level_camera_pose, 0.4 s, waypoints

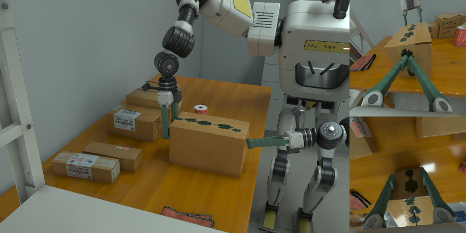R -5 539 1016, 7 100 -2, 33 0 94, 75. L 269 536 919, -97 21 13, 20 37 91, 0. Camera 641, 1 43 90, 100 -2 0
R499635504507600498533500594075 L567634480403521513520537591000

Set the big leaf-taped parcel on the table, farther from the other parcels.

R492625506508600497533500594115 L578631476403521513520536591042
